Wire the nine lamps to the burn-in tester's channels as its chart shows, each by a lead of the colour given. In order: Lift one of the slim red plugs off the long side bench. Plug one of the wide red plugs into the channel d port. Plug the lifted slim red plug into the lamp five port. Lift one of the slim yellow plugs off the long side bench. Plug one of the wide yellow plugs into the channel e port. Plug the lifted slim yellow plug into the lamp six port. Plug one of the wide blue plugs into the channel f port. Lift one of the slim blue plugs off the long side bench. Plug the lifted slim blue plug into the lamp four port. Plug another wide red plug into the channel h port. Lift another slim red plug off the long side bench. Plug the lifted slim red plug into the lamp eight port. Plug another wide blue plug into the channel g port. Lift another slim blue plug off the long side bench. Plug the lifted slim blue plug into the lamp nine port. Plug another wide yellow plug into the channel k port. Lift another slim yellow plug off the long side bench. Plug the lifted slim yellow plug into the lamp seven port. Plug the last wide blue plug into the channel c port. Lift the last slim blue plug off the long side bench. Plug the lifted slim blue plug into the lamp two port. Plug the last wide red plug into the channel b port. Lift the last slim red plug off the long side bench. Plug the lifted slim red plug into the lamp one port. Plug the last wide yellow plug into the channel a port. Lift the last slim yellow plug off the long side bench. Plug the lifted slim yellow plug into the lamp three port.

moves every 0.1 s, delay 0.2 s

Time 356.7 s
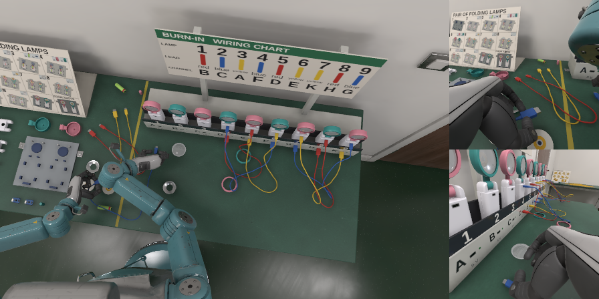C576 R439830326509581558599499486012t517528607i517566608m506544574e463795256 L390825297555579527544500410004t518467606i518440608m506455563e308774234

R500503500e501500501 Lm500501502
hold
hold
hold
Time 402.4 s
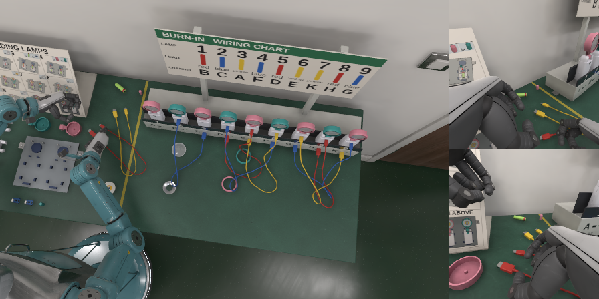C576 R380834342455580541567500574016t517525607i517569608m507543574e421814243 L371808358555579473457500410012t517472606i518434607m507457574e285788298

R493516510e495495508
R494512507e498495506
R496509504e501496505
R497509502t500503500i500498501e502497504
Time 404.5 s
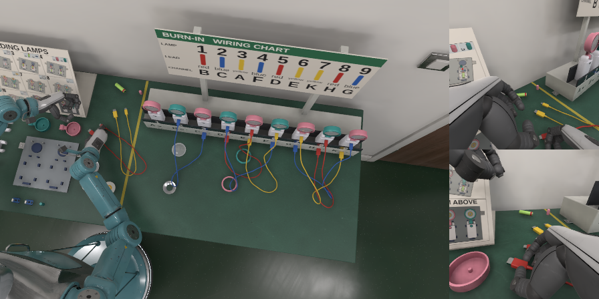C576 R377840347456580541568500574004t519533606i518560607m507543569e419811247 L371808358555579473457500410012t517472606i518434607m507457574e285788298

R500483500t499500500m500501498
R500490500m500501500
Ri500498499
Rt500500499m500500502
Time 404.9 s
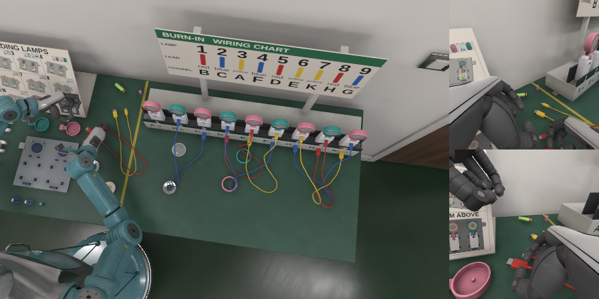C576 R377833347456580541568500574005t518532606i518560607m507544566e420810248 L371808358555579473457500410012t517472606i518434607m507457574e285788298

hold
hold
hold
R504496496t500502500i500497499 L502507498501500501500
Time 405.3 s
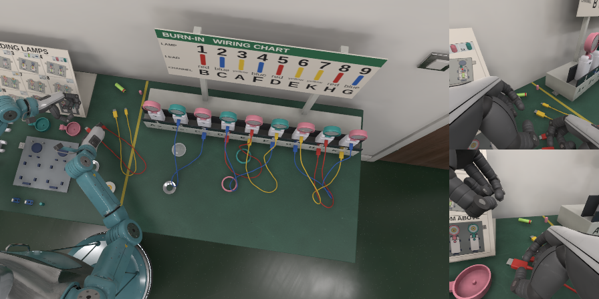C576 R377832348456580541568500574005t518532606i518560607m507544567e420810249 L371808358555579473457500410012t517472606i518434607m507457574e285788298

R509491491t501502500 L505516496502500503500
R517484483m500500499e520504492 L510529492503500506500
R524477477 L514540489504500508500
R527474474t500502499i501496499e533500490 L513543490504500508500
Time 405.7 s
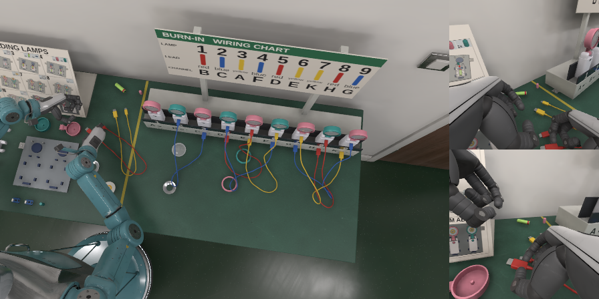C576 R379829345456580541568500574005t518532606i518560608m507544568e424811246 L373813357553581475457500410012t517472606i518434607m507457574e286790297

R526474475t500503498i501496498m500500498e536495492 L510538492503500506500
R520481480t500504498i501495498e527494494 L505527495501500504500
R512488488i501495497m500500497 L502516498
R505494494t500505498i501494497m500501498 L500507500
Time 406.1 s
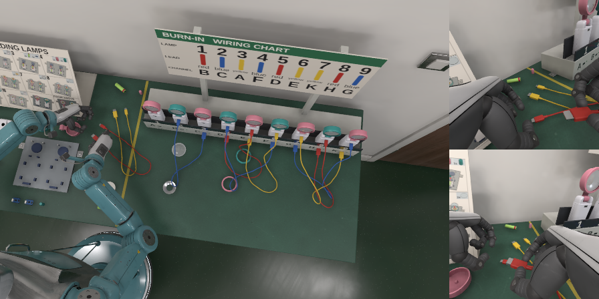C576 R390819334456580542568499573005t519532606i518559608m507544566e437810242 L377829353544587479456500410012t517472606i518434607m507457574e290795294

Rt500503499i501496498m500501498
R501500500t499502499i500497498m499500500
Rm500499501
Rt500502499m500499502 Lt501498500i500502500
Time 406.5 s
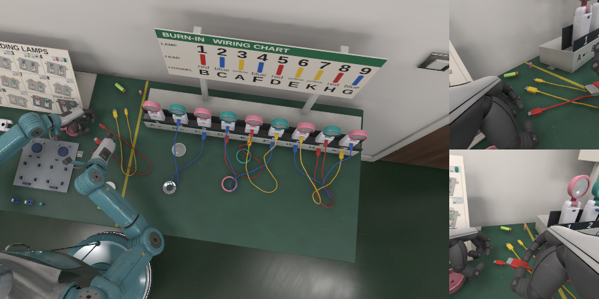C576 R392816332456580541568500574005t519532607i519559608m507545563e439810242 L378832353544587478456500410012t517472606i518434607m507457574e291796294

L503504501t501499500i500501500
L507509502500501499500t500497499i500503499m500500498
L512515504499501498500t499500500i499500500m500500501
L514519506499501497500t500499500i500502500m499500500
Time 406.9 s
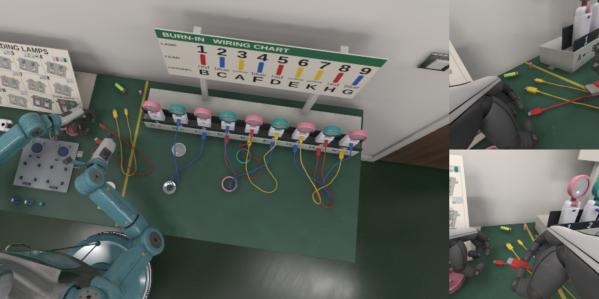C576 R392816332456580541568500574005t519532607i518560608m506544565e439810242 L378833353544587478456500410010t518471606i518435607m507457574e292796294

L513518506i500501501m500500501
L510514505i500501500
L506510502t500497499i500503500m500500498
L503506500t500496499i500503499m500500497
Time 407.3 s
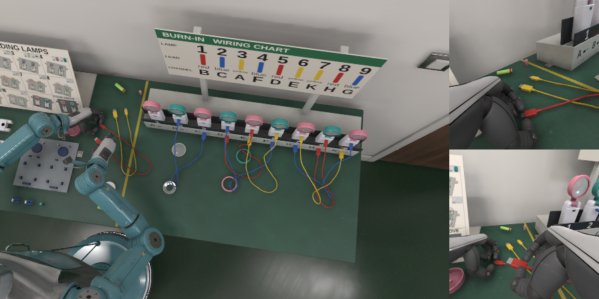C576 R392817332456580541568500574005t519532607i518560608m506544565e439810242 L383840355546586477455500411008t518470606i518437607m506457574e298797294

Lm500500497
L500506499i500502500m500500497
Lm500500497
L499503499t499498500m500500497
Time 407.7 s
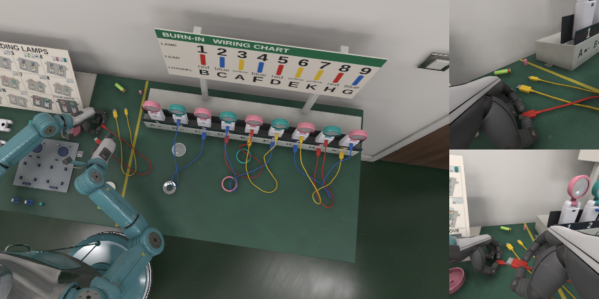C576 R392816332456580541568500574005t519532607i518560608m506544565e439810242 L385841356547586477455501411003t518466605i518440606m506457571e301796294

L499499499
L500491499i500502500m500500497
L500482499t500498500i500503500m500500497
L500478500t500499500i500502500m500499498e493492506
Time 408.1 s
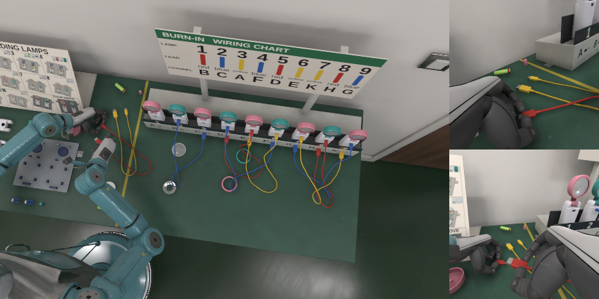C576 R392817332456580541568500574005t519532607i518560608m506544565e439810242 L385841356546586477455500411002t518465605i518440606m506457568e301796294

L499482500t500499500i500501500m500499500
L500490500i500501500m500500502
hold
Lm500500502
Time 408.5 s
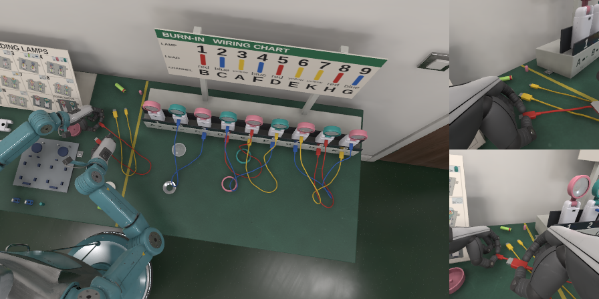C576 R392817332456580541568500574005t519532607i518560608m506544565e439810242 L385833356546586477455500411002t518465605i518441607m506456565e298794296

Li500502499
Lt500499500
Lt500499500
Lt500497501i500504501m500500507
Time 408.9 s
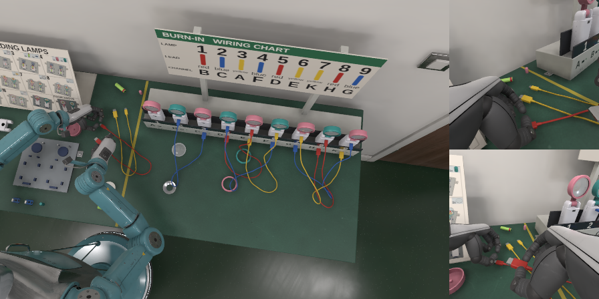C576 R392816332456580541568500574005t519532607i518560608m506544565e439810242 L385832356546586477455500411000t518464605i518442607m506456567e298794296

Lt500497501
Lt500497501i501504501
Lt500497500i501504500
Lt500497500
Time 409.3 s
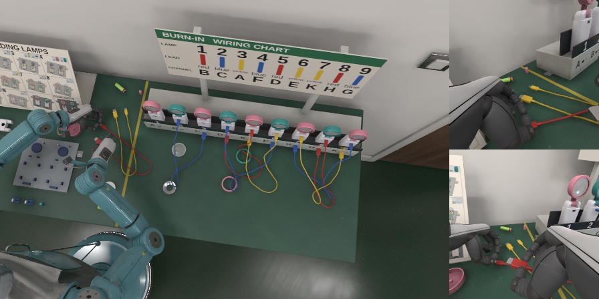C576 R392816332456580541568500574005t519532607i518560608m506544565e439810242 L385833356546586477455500411000t518462606i519445608m507456573e298794296

Lt500496500
Lt500498499i500502499m500500499
Li500503498m500500497
L500503500t500498498
L500507500m500500497
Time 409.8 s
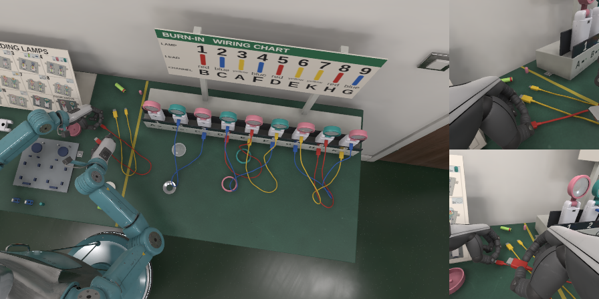C576 R392816332456580541568500574005t519532607i518560608m506544565e439810242 L385833356546586477455500411000t518460607i519448608m507456573e298794296

L500513500m500500497
L500517500
L500516500m500500498
L500513500t500499499
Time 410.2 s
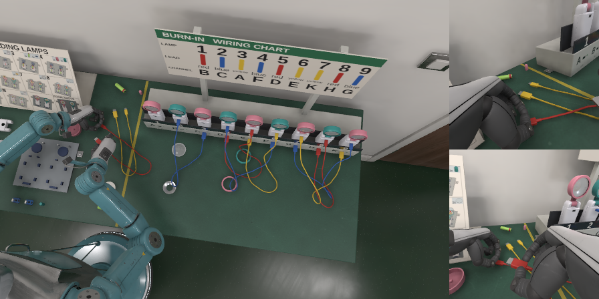C576 R392816332456580541568500574005t519532607i518560608m506544565e439810242 L385838356546586477455500411000t518460606i519448608m507456569e299795295

L499508500t500501499i500500499m500501500
L499508499t499506501i499493501m500500502
Lt499511502i498486501
Lt499511501i498486501m500500502
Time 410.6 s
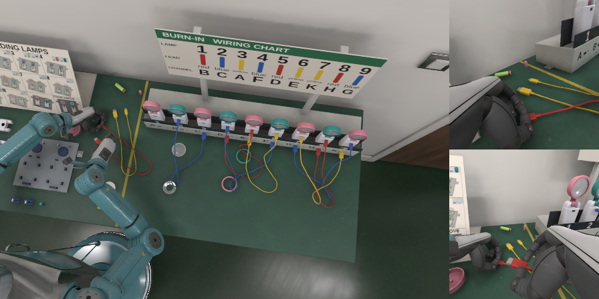C576 R392816332456580541568500574005t519532607i518560608m506544565e439810242 L385839356547585477455501411000t518460605i519448607m507456569e300796294

Lt499512502i498487501m499500502
Lt498511503i499496500m499500504
Lt498509504
Lt499503502i500502500m500500502
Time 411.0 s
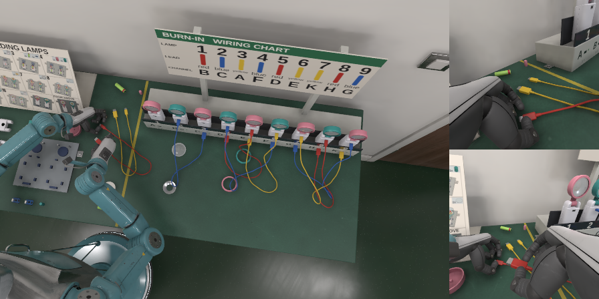C576 R392817332456580541568500574005t519532607i518560608m506544565e439810242 L385840356546586477455500411010t518470604i517433607m506456572e300796294

Li500501500
Lt500497499i501502499m500500498
Lt500496499i501503499m500500497
Lm500500497
L498498499t500497500i500503500m500500497
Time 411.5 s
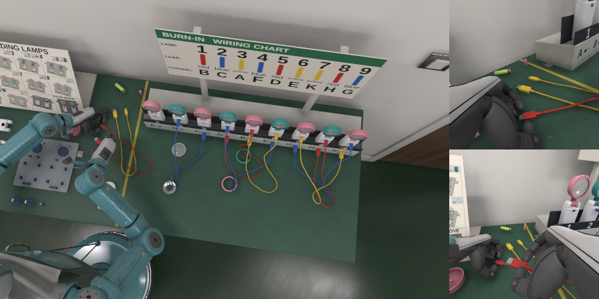C576 R392816332456580541568500574005t519532607i518560608m506544565e439810242 L385841356546586477455500411013t518473606i518434607m506456573e300796294

L495494497t500497500m500500497
L491487495t499501501i499498501m500500504
L488482493m500501504
L488483493
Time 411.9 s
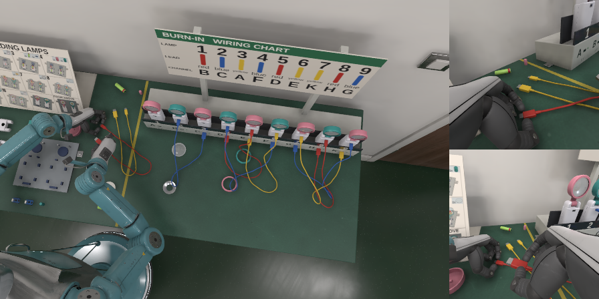C576 R392817332456580541568500574005t519532607i518560608m506544565e439810242 L384839355546586477455500411007t518469605i518437607m506456569e297796294

L490488494m500500502
L494493497t500501500m500499501
L498497499
hold
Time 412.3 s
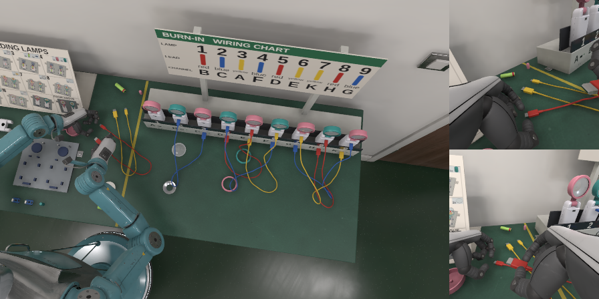C576 R392816332456580541568500574005t519532607i518560608m506544565e439810242 L379833352546586477455500410010t517471606i517435608m506457574e291796294

hold
hold
R498499496 L501500501500503500500
R496497490 L501499502500506500500
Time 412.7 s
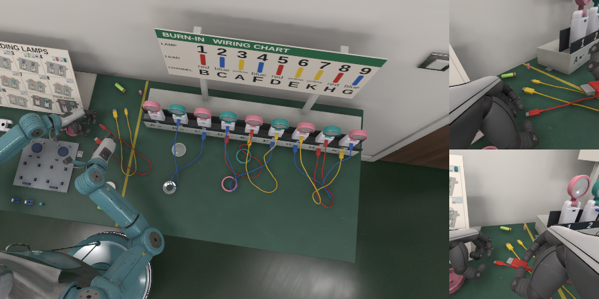C576 R392816332456580541568500574005t519532607i518560608m506544565e439810242 L379833352546586477455500411011t517472606i517434608m506456574e290796294

R494495483 L501499501500507500500
R492494479 L501499501500506500500
R493495481 L501499501500504500500
R495496487
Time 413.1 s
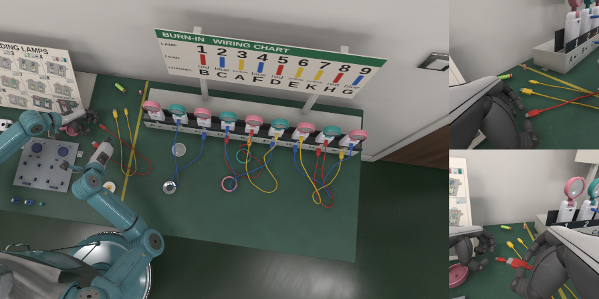C576 R390815325456580541568500573005t519532607i518560608m506544565e438812240 L379832352544586473447500415011t517472606i517434608m506456574e292795295

R498498494
hold
R500500500
hold
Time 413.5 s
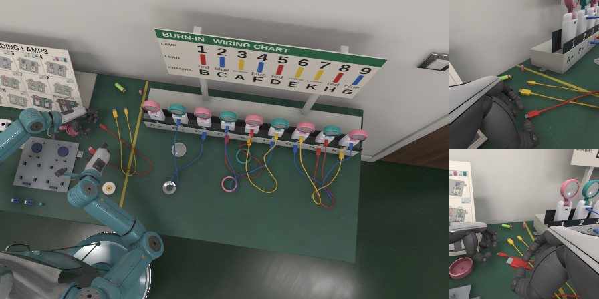C576 R389813322456580541568500574005t519532607i518560608m506544565e438813239 L379832353544586472446500416011t517472606i517434608m506456574e293794295

Lt500498500i500503500
L502504501500501500500i500502500
L505508503500502500500t501496499i501504499m500500497
R500500500 L509514505500503500500t501500500i500501500m500500501
L512519507500503500500t500499499i500502499m500500499
L512518506500503500500t500500501i500500501m500500502
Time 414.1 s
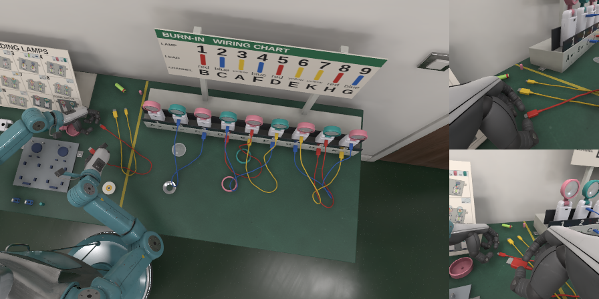C576 R389813322456580541568500574005t519532607i518560608m506544565e438813239 L381836354543586471444500417007t518469606i518437607m506457573e297794296

L509514503t500499500i500501500
L505510501t500497499i500504499m500500498
L502507499t500500501i500499500m500500501
Lt499500501m500500501
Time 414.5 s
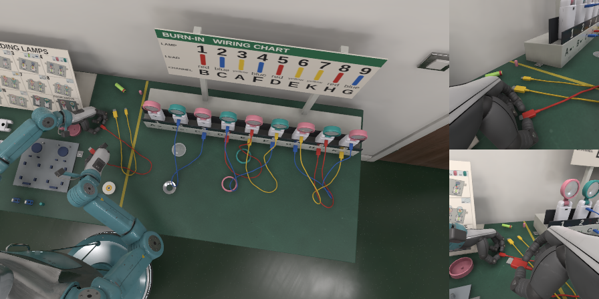C576 R389813322456580541568500574005t519532607i518560608m506544565e438813239 L385841355542585470442500419006t518469606i518439607m506457574e303794296

Lt499498501i500501501
Lt499496501i500503501
hold
Lt499496501i500504501
Lt499501500i500500501
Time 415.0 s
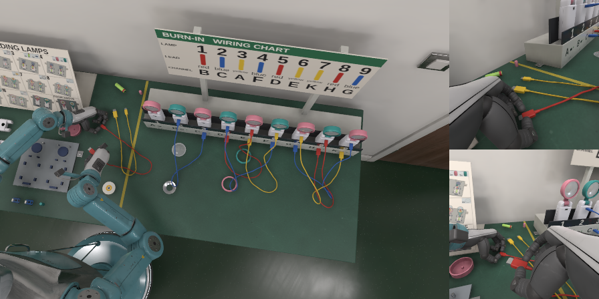C576 R389813322456580541568500574005t519532607i518560608m506544565e438813239 L385841355542585470442501419002t518466606i518440607m506457574e304793296

Lt499499499i500502499m500500498
Lt500498498m500500497
L500504498i500503499m500500497
L499500498m500500497
L499491498t500497500m500500497
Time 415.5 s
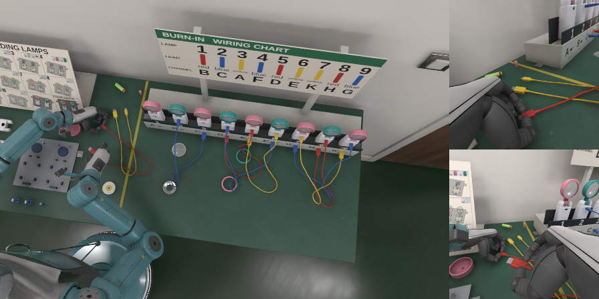C576 R389813322456580541568500574005t519532607i518560608m506544565e438813239 L385841355542586470442501419001t518465605i518442607m506457572e304794296

L500482499
L500478500t499498500m500500497
L499482500i500501500
L500490500m500499498
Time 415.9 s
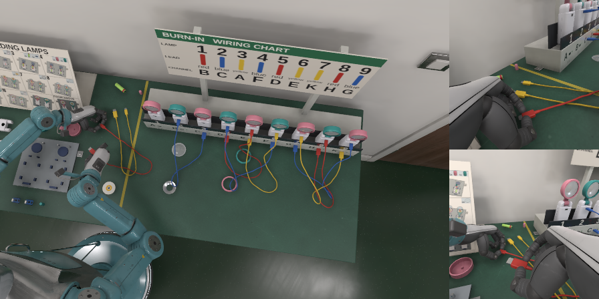C576 R389813322456580541568500574005t519532607i518560608m506544565e438813239 L385835355542586470442500419001t518465606i518442607m506457568e302792297

Lt500499499m500499500
Lt501498499i501502499m500500501
L500500500
R500499500 L500499500
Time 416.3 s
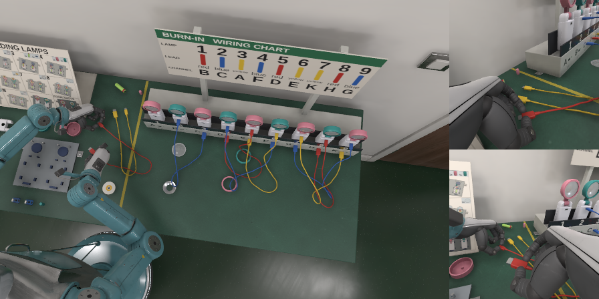C576 R389813322456580541568500574005t519532607i518560608m506544565e438813239 L385832355542586470442500419001t517465606i518441608m506456567e301792297

R504494498 L503494498i500503499
R508486495 L508488496m500500499e499494503
R516474490e513491505 L515477492
R524462487e517487508 L521466488500501500500t500497499
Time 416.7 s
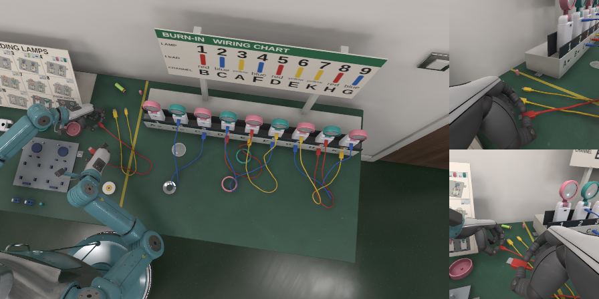C576 R390812321456580541568500573005t519532607i518560608m506544565e438812239 L386831354542586470442500419001t518465606i519442608m506456568e301791297

R530455488500503500500m500500501e516484512 L525464483500503500500
R534453491500507500500i501496498m500501500 L528467478499505499500
R538455497499512499500t500503499i501495498m500501499 L530478471497510497500i501504498m500499499
R541460503499517499500t500504498i501494497m500501498 L531490465496515497500i500503498
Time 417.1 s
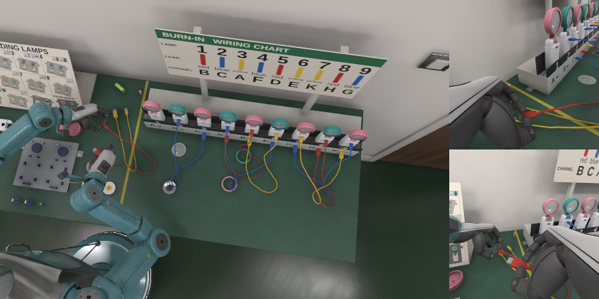C576 R402793316458579544571499570005t519532607i518560608m506544566e445806243 L397816347541585468439500421001t518465606i518442608m506456567e305786300

R543474508499521499500e520470515 L530499463495518496500
R545489510500523499500t500505498i501493497e538463504 L528502465495518496500
R549507511500524499500m500500499e534476494 L521502473496514497500
R551522511500524499500e519496488 L513501483498509498500
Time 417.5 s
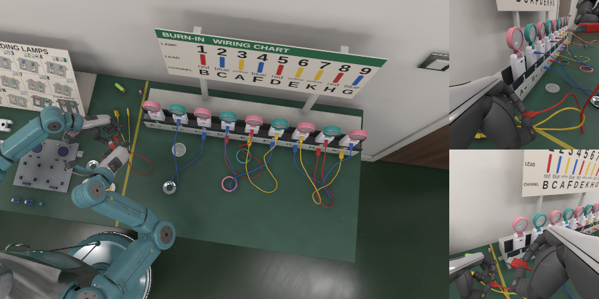C576 R421781319473580553588499547005t519532607i518559608m506545564e454793249 L409813331536581453422499438001t518465606i518442608m506455566e314786298

R548532511500523499500i501494497e508508486 L505501493
R544536510500522499500t500504498i501495497e503511486
R537543509500519499500t500505498i501494497e500513486
R531550508500516499500i501494496e498515486 L500500500
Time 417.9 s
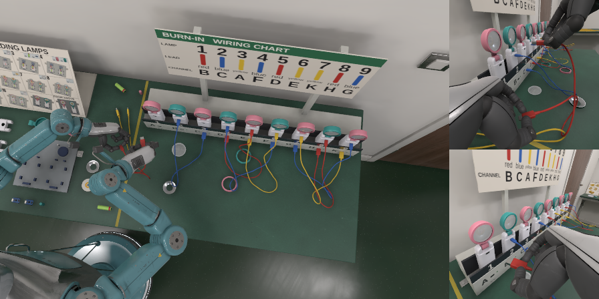C576 R440791323490580559598498518005t519532607i518559608m506545563e460793245 L413814326533579449417499444001t518465606i518442608m506455566e317786298

R528555507500514499500e496517486
R525555506500513499500e494516489
R522551508500511499500e491513494
R518545510500509499500t499507496i501493497e489509499
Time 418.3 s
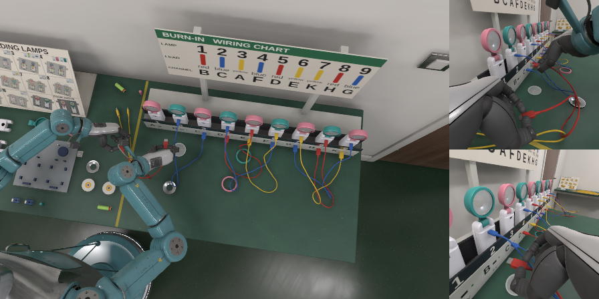C576 R456815327507581559600497492005t519532607i518559608m506545563e458800238 L413814326533579449417499444001t518465606i518442608m506455566e317786298

R513533514500506499500
R508522516
R503512514
R500506509501500500500
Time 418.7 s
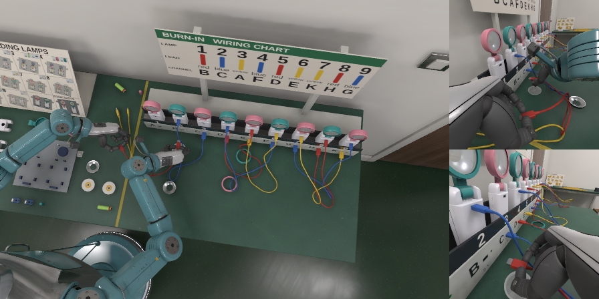C576 R463830332513581557598496483005t518533607i518559608m506545563e454802240 L413814326533579449417499444001t518465606i518442608m506455566e317786298

Rt500506497i501493497
R500500501t500504498i501495498
Rt500503498i501496498m500500501
Rm500499502
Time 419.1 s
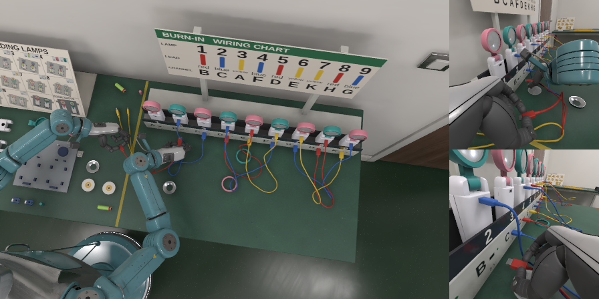C576 R463831334513580558598496483005t518533607i518559608m506545563e452802242 L413814326533579449417499444001t518465606i518442608m506455566e317786298

R500500501t500504498i501495498
R500500503500501500500t500507497i501492496
R500500507t501510496i502490495
R501500512499503500500t501510495m500501499
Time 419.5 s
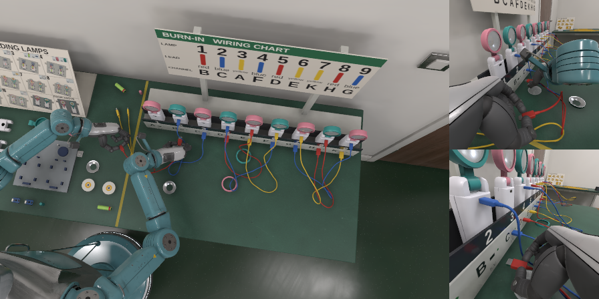C576 R463831335514580558598496482004t518533607i518559608m506544565e452802242 L413814326533579449417499444001t518465606i518442608m506455566e317786298

R501500515499504500500
R501500513499503500500i501490495m500501498
R501500509499502500500
hold
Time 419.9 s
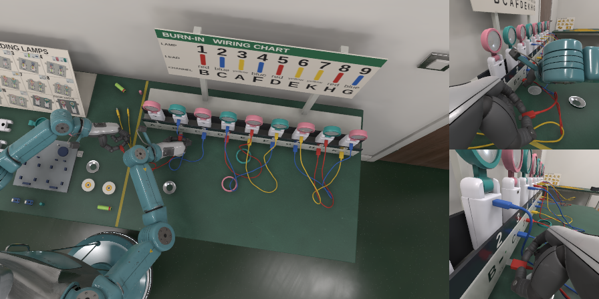C576 R464831340516581556598496478005t518533607i519559608m506545564e448800248 L413814326533579449417499444001t518465606i518442608m506455566e317786298

hold
hold
hold
hold
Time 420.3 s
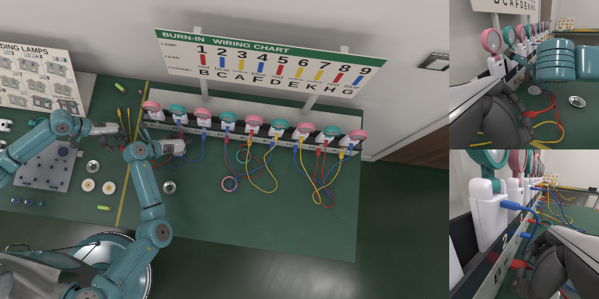C576 R464831341517581556597496477005t518533607i518559608m506545563e447799249 L413814326533579449417499444001t518465606i518442608m506455566e317786298

hold
hold
hold
hold
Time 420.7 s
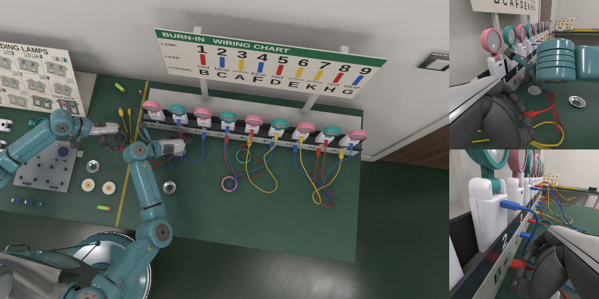C576 R464831341517581556597496477005t518533607i518559609m506545563e447799249 L413814326533579449417499444001t518465606i518442608m506455566e317786298

hold
R500500501500500499500
R500500501500499499500
R500500502
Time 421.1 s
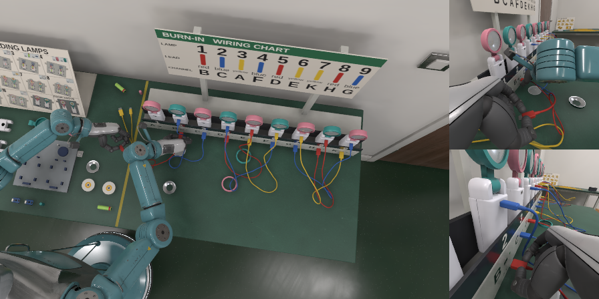C576 R464831341517581556597496477005t518533607i518559609m506545563e447799249 L413814326533579449417499444001t518465606i518442608m506455566e317786298

hold
R500500502
R500500502
R500500503
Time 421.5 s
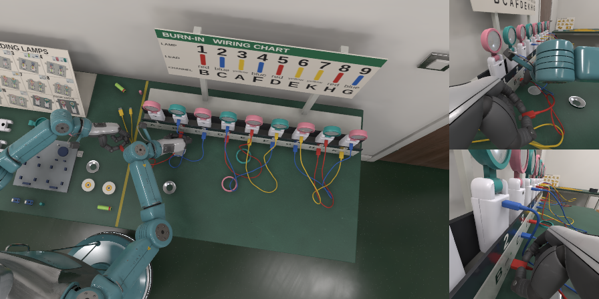C576 R464831342517581556597495478005t518533607i518559609m506545563e447799250 L413814326533579449417499444001t518465606i518442608m506455566e317786298

R500500504
R501500504t501512494i502488493
R501500504t502514493i503486492
Rt502516491i503484490
